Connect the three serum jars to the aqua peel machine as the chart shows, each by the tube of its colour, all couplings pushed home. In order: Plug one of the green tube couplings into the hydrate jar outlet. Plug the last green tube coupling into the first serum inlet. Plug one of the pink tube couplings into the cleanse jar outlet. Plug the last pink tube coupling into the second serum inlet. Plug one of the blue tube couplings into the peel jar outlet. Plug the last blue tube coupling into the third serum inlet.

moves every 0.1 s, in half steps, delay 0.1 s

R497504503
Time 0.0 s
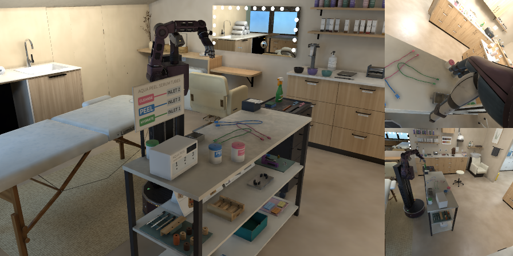C521 R526593823499600501549501413080t513490603i518589604m503590605r489590602l476588586e445554831

R499500504 B502498498
B506492491
B512485482
B518477473
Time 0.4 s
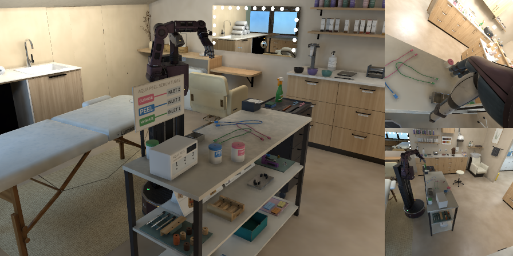C521 R524592818499600500547501412080t513490603i518589604m503590605r489590602l476588586e443554827

B524469465
B529462458
B533457451
B536452445
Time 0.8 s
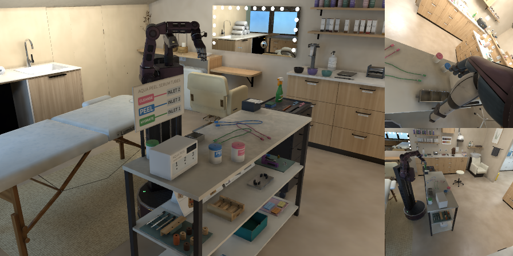C521 R509593793499600501536501407080t513490603i518589604m503590605r489590602l476588586e429554811

B537449442
B540446439
B542443437
B542443437
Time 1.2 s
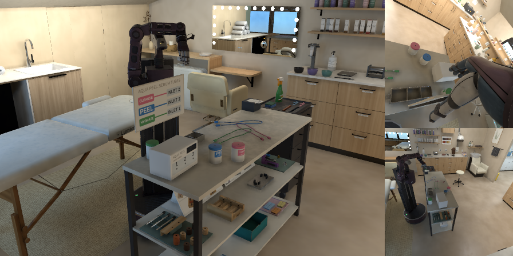C521 R476593754500600502516502401080t513490603i518589604m503590605r489590602l476588586e404554790

B541445438
B539448440
B536452444
B533455449
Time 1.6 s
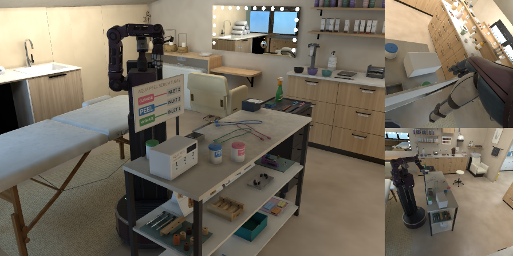C521 R447592731500600501501501400080t513490603i518589604m503590605r489590602l476588586e378554776

B530461456
B525467463
B518474470
B513482479
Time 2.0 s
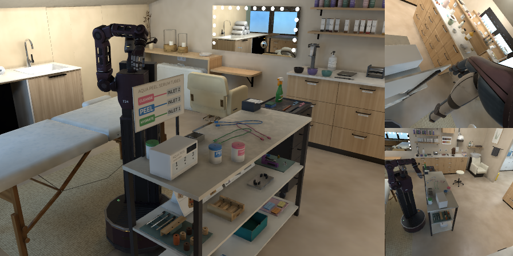C521 R424592719500600501489501401080t513490603i518589604m503590605r489590602l476588586e357554769

B508490488
B505497496
B507499497
B514497493
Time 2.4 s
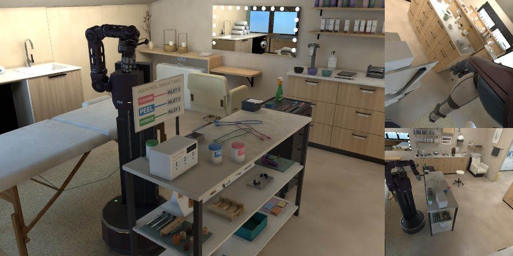C521 R420592714500600501487501401080t513490603i518589604m503590605r489590602l476588586e353554766

B522494487
B530491482
B538488477
B544486473
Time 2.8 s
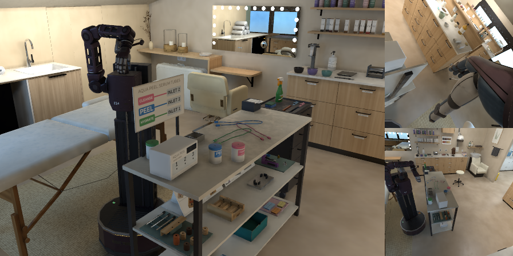C521 R409592701500600501482501402080t513490603i518589604m503590605r489590602l476588586e345554756

B550484470
B555483467
B559481464
B563479461
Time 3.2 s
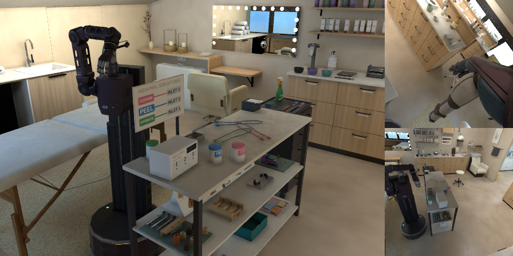C521 R390592679500600501472501404080t513490603i518589604m503590605r489590602l476588586e331554740

B566478460
B567478460
B569477459
B568477458
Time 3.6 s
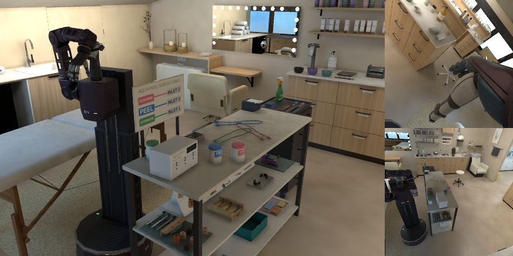C521 R361592653500600501461501408080t513490603i518589604m503590605r489590602l476588586e311554721

B567478459
B563480462
B560481464
B556482466
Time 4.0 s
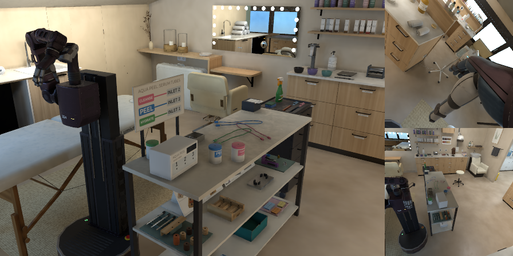C521 R331592631501600501450501413080t513490603i518589604m503590605r489590602l476588586e290554705

B552483468
B546485472
B540487476
B533490480
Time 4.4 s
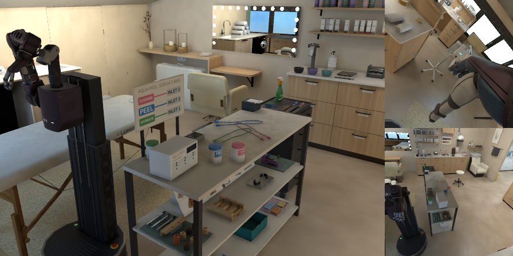C521 R307592618501600501443501418080t513490603i518589604m503590605r489590602l476588586e273554695

B525493485
B517495489
B509497495
B505501499
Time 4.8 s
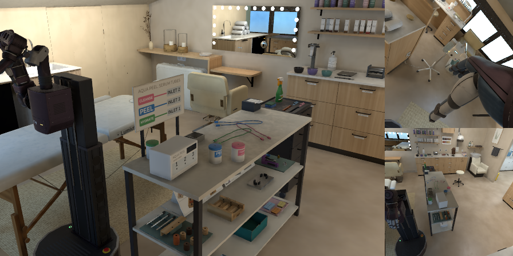C521 R298592614501600501440501420080t513490603i518589604m503590605r489590602l476588586e266554692

B508508500
B516516500
B525524500
B533531500
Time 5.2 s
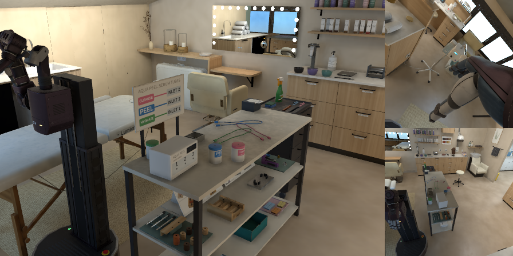C521 R300592603500600501440501420080t513490603i518589604m503590605r489590602l476588586e268554682

B539537500
B544541500
B547544500
B548545500
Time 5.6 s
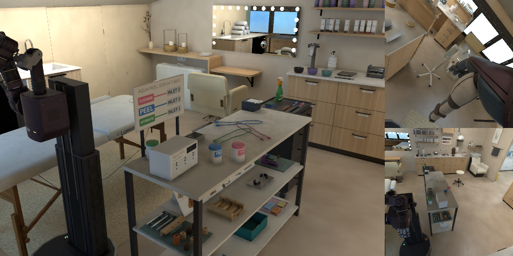C521 R303592577500600501440501420080t513490603i518589604m503590605r489590602l476588586e270554658

B547544500
B544542500
B540537500
B534532500
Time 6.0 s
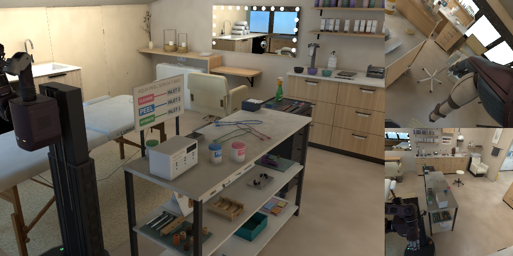C521 R301592556502600500440502420080t513490603i518589604m503590605r489590602l476588586e276555629

B528527500
B520519500
B511511500
B503504500
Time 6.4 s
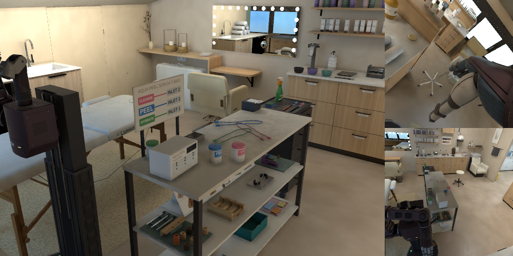C521 R307593541500600502440502420080t513490603i518589604m503590605r489590602l476588586e279555615

B500504500
B500510500
B500517500
B500523500
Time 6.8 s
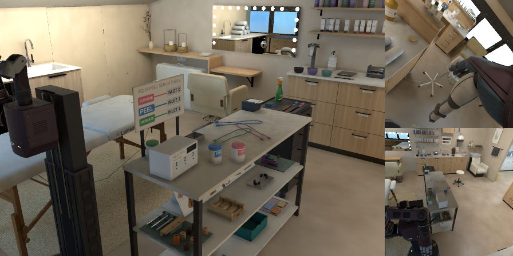C521 R309592541501600501440501420080t513490603i518589604m503590605r489590602l476588586e282555613

B501528500
B501533500
B501538500
B501543500
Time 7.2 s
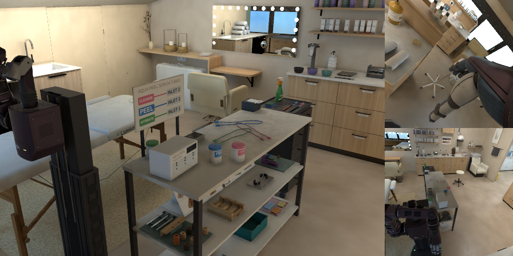C521 R319592532501600501440501420080t513490603i518589604m503590605r489590602l476588586e293555604

B501548500
B501552500
B501555500
B502559500
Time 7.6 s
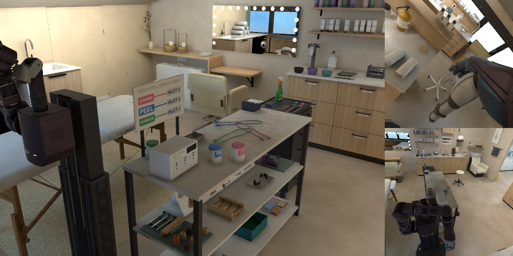C521 R337593518501600501440501420080t513490603i518589604m503590605r489590602l476588586e310555591

B502562500
B502566500
B501569500
B501571500
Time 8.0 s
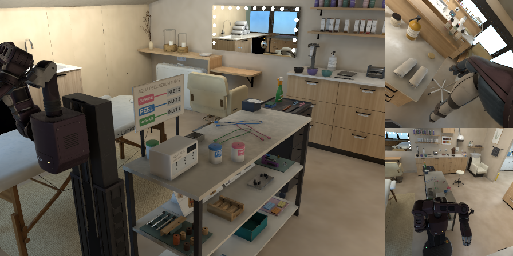C521 R359592500501600501440501420080t513490603i518589604m503590605r489590602l476588586e332555573

B502571500
B502573500
B502573500
B502575500
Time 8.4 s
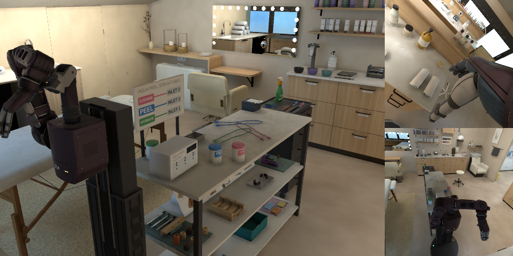C521 R384592481501600501440501420080t513490603i518589604m503590605r489590602l476588586e357555554

B502573500
B501573500
B502573500
B502570500
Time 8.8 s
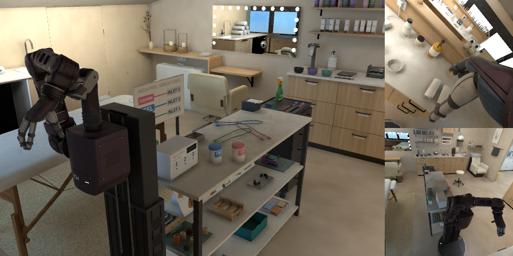C521 R409592461501600501440501420080t513490603i518589604m503590605r489590602l476588586e382555534

B502568500
B501566500
B501564500
B501561500
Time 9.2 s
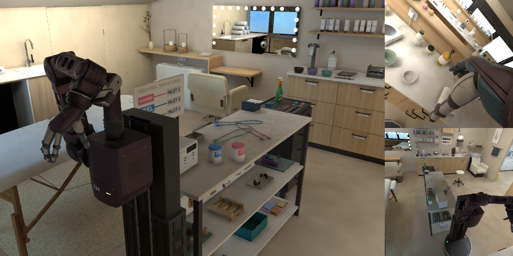C521 R432593443501600501440501420080t513490603i518589604m503590605r489590602l476588586e404555516

B502557500
B502554500
B501549500
B501544500
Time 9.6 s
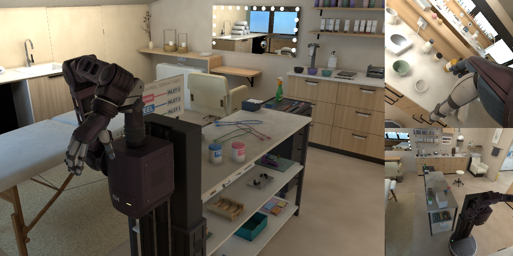C521 R450593428500600501440501420080t513490603i518589604m503590605r489590602l476588586e423555501

B501540500
B501535500
B501530500
B501524500
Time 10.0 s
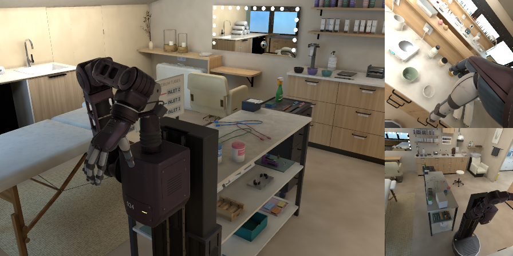C521 R462593418500600501440501420080t513490603i518589604m503590605r489590602l476588586e435555492

B500518500
B500513500
B500507500
B499503500
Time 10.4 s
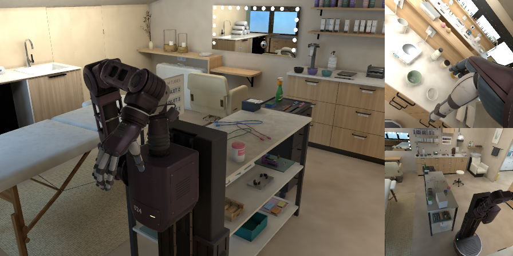C521 R467593415500600501440501420080t513490603i518589604m503590605r489590602l476588586e439555488

B495506500
B488513500
B481521500
B475528500
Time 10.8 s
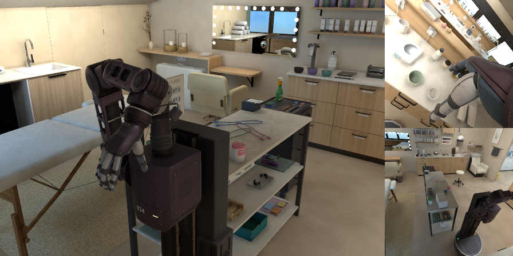C521 R472593415501600501440501420080t513490603i518589604m503590605r489590602l476588586e446555489

B470534500
B465540500
B461544500
B457548500
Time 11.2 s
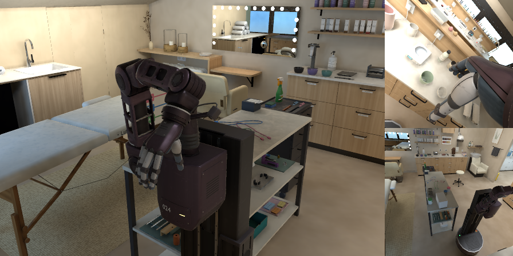C521 R495593417501600501440501420080t513490603i518589604m503590605r489590602l476588586e468555490

B455550500
B454552500
B454552500
B455551500
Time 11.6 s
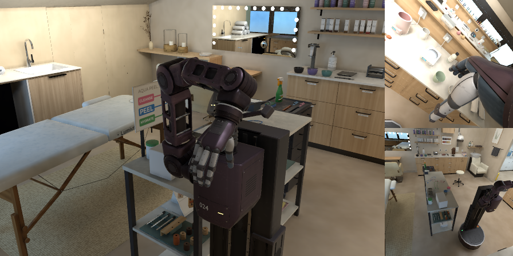C521 R529592420500600501440501420080t513490603i518589604m503590605r489590602l476588586e498555493

B456549500
B459546500
B463542500
B467537500
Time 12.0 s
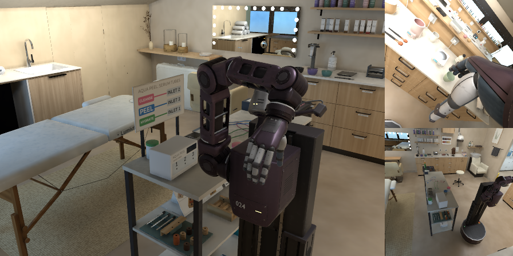C521 R552592422500600501440501420080t513490603i518589604m503590605r489590602l476588586e524555495

B473530500
B479524501
B485517501
B491510500
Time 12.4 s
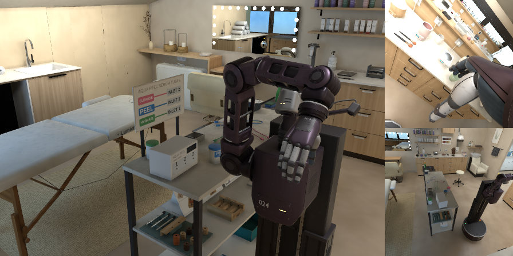C521 R567592423500600501440501420080t513490603i518589604m503590605r489590602l476588586e539555496

B496502498
B495497495
B489493490
B481489485
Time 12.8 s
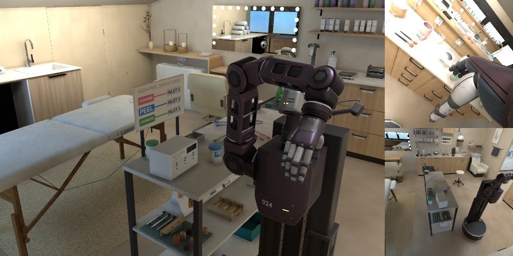C521 R565593426501600501438502421080t513490603i518589604m503590605r489590602l476588586e540555499

B475486479
B468483473
B462480468
B457477464
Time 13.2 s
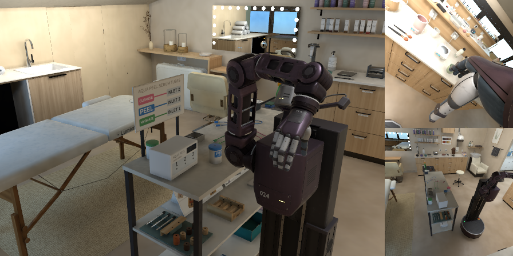C521 R563593442501600501433501426080t513490603i518589604m503590605r489590602l476588586e542555518

B452475460
B448473456
B444471453
B440469450
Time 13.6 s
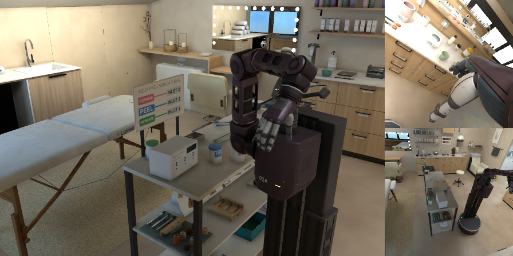C521 R559593474501600501423501436080t513490603i518589604m503590605r489590602l476588586e549555547

B438469448
B436468447
B436468447
B436467446
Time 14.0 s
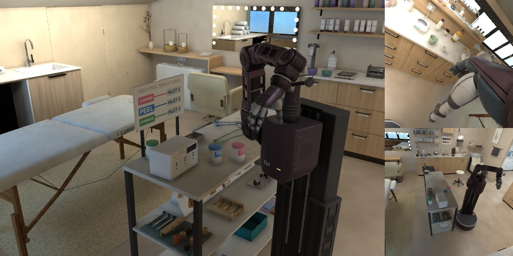C521 R560593505501600501415501448080t513490603i518589604m503590605r489590602l476588586e562555582

B436467446
B437468448
B439469449
B442471452
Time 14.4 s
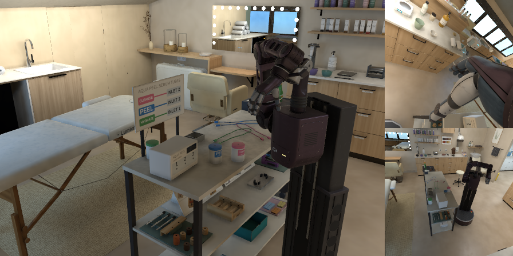C521 R567592539501600500408501462080t513490603i518589604m503590605r489590602l476588586e581555615

B445472454
B449474457
B455476461
B459478465
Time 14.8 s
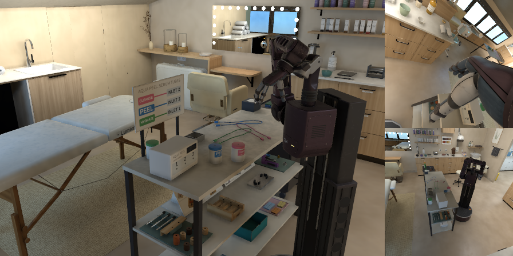C521 R578592568501600500403501475080t513490603i518589604m503590605r489590602l476588586e600555639

B465481471
B470484475
B477488481
B484491486
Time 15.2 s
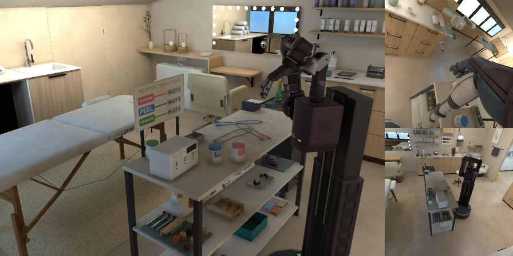C521 R584592580501600500402501482080t513490603i518589604m503590605r489590602l476588586e613555652

B491495492
hold
hold
hold
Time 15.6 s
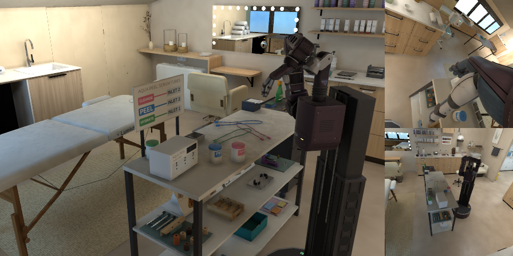C521 R585593582501600500401501483080t513490603i518589604m503590605r489590602l476588586e615555654

hold
hold
R502502500
R500514498e500514500
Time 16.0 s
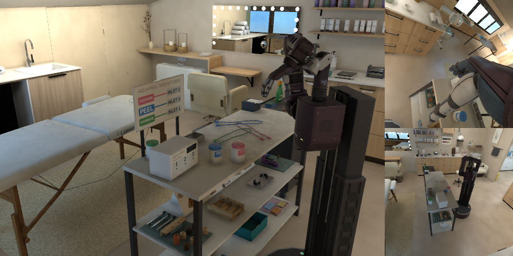C521 R585593582501600500401501483080t513490603i518589604m503590605r489590602l476588586e615555654

R498530498e500530500
R498546498e500544500
R500550500e500546500
R500548500e500546500
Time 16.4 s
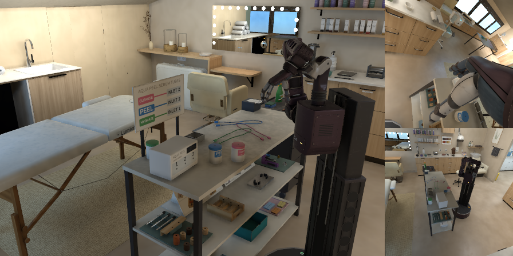C521 R584600582501600500401501483080t513490603i518589604m503590605r489590602l476588586e615562654

R500536498e500542500
R500518498e500526500
hold
hold
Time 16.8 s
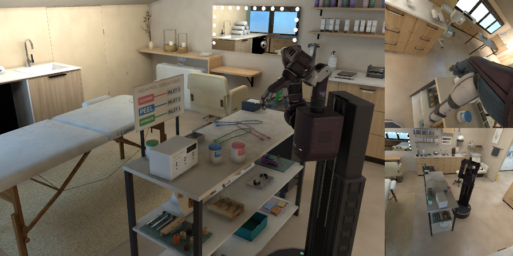C521 R585605582501600500401501483080t513490603i518589604m503590605r489590602l476588586e615567654

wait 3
Rr500499500
Ri501500500m501500500r500483501l501493503
Ri502500500r501456489l503469505
Rm502500500r502447464l506449489
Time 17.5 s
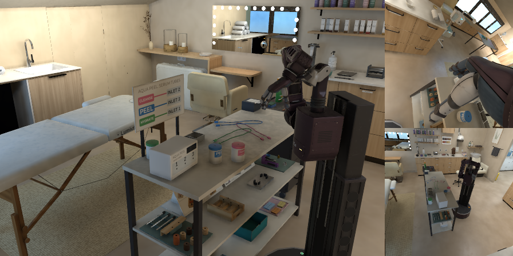C521 R585605582501600500401501483080t513490603i518589604m504590605r490580603l477584588e615567654

Rr502463455l505453465
Rr501486465l504475460
Rl501496474
Rr500500496l500501493
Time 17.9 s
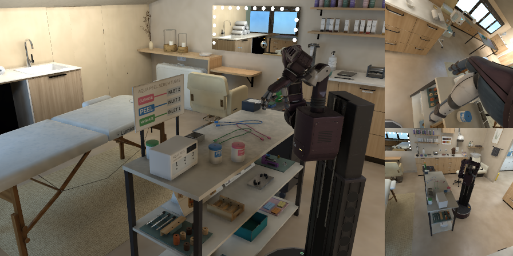C521 R585605582501600500401501483080t513490603i520589604m505590605r491534559l482532555e615567654

Rr500500498l501500498 B499499500
Rl500500498 B493494500
Rl500500499 B481486500
Rl500500499 B469477500
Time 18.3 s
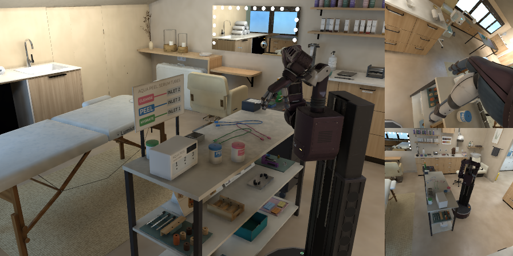C521 R585605583501600501401502483080t513489603i520589604m505590605r491534556l482533551e618567657

B462470500
B459467500
B462470500
B470477500
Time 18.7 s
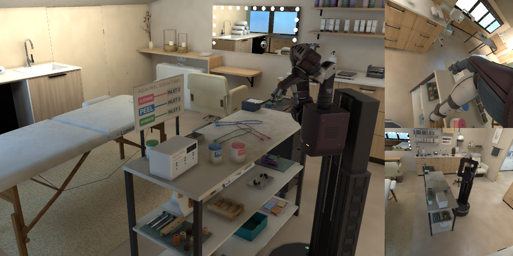C521 R603605602501600500401501483080t513489603i520589604m505590605r491534556l482532550e632567673

B483486500
hold
hold
hold
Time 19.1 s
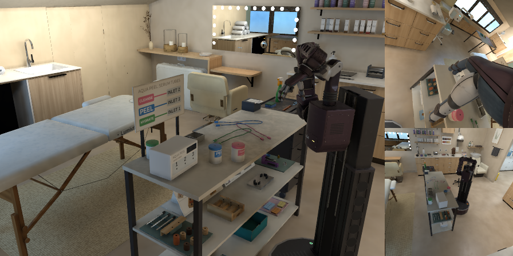C521 R605605605501600500401501483080t513489603i520589604m505590605r491534556l482532550e636567677

hold
hold
hold
hold
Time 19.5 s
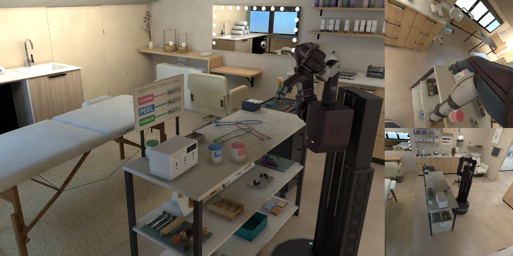C521 R606605606501600500401501483080t513489603i520589604m505590605r491534556l482532550e636567677

hold
R497498503493502494500t500510501i500487501m500489500
R495496513483506486500t500512501i500485501m500488500
R488492526469510475500t500513501i500487500m500488500
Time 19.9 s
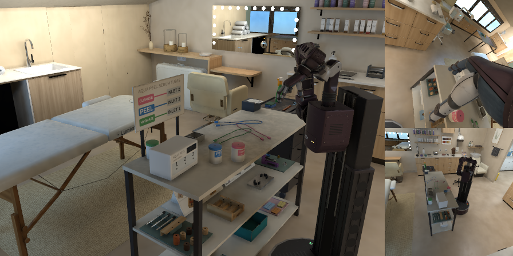C521 R605605606503600497401503484076t513494604i520582606m505584605r491534556l482532550e634567680

R484490537458514467500t500512500i500489500m500488500
R480490545449518461500t500512500i500488500m500488500
R479492549446520456500t500512500i500488500m500488500
R477494550446522454500t500511500i500490500m500488500e438540609
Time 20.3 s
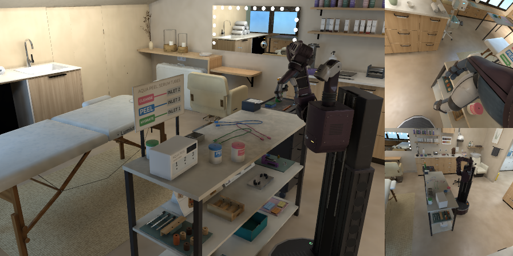C521 R603603612524591467403522490046t513509605i520566605m505569605r491534556l482532550e625570699

R477498550449522452500t500509500i500495500m500495500e430556608
R475502552451524451500t500503500i500497500m500495500e439564606
R475502552454524449500t500503500m500497500e460564600
R476504554454526447500t500507498i500495499m500495498r500500499
